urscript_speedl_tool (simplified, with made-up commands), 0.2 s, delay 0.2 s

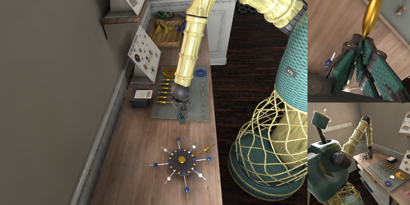R 45 872 653, 0 100 0, 96 0 27, 4. Camera 966, -9 73 67, 99 13 0

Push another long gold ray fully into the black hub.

speedl(in_tool([-0.139, 0.059, 0.046, 0.00, -0.03, 1.07]), a=5)
rq_move(255)
